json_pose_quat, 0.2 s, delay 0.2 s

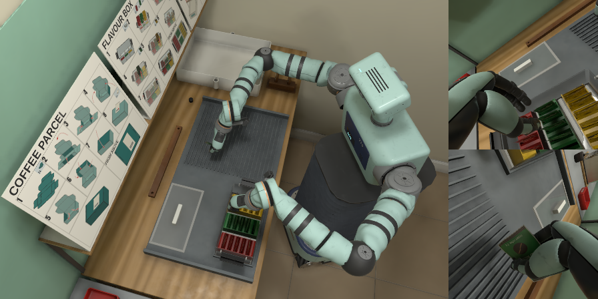R 609 -183 95, 17 -39 -90, 49 83 -27, 0, tips 13 36 104, 17 46 105, 4 46 105. L 584 134 202, -23 -7 -97, -94 28 20, 22, tips 13 -22 105, 17 -57 105, 3 -57 106. Base. Camera 781 581 1343, -14 -50 -85, -97 23 2
{"right": {"position": [0.609, -0.183, 0.095], "rotation": [0.131, 0.235, 0.947, -0.175], "gripper": 0.000, "thumb": [0.013, 0.036, 0.104], "index": [0.017, 0.046, 0.105], "middle": [0.004, 0.046, 0.105]}, "left": {"position": [0.584, 0.134, 0.202], "rotation": [0.111, 0.597, -0.793, -0.042], "gripper": 0.022, "thumb": [0.013, -0.022, 0.105], "index": [0.017, -0.057, 0.105], "middle": [0.003, -0.057, 0.106]}, "base": [0.000, 0.000, 0.000]}

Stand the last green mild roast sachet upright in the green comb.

{"right": {"position": [0.579, -0.131, 0.134], "rotation": [0.285, 0.212, 0.855, -0.377], "thumb": [0.015, 0.050, 0.098], "index": [0.017, 0.037, 0.101], "middle": [0.004, 0.041, 0.103]}, "left": {"position": [0.589, 0.047, 0.228], "rotation": [0.207, 0.687, -0.690, -0.094]}}
